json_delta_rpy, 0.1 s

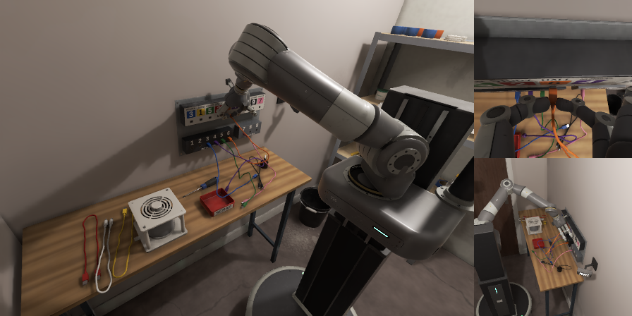R 62 -677 1124, -8 -48 -87, -100 6 5, 8, tips 0 -17 157, 30 126 156, 0 14 160, -30 126 155. Base. Camera 658 162 1562, -52 -66 -55, -81 58 7

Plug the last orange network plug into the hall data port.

{"arm": {"position": {"x": 0.3, "y": -2.8, "z": -0.9}, "rotation": {"roll": -0.2, "pitch": 0.1, "yaw": -0.4}, "grip": 0.00}}
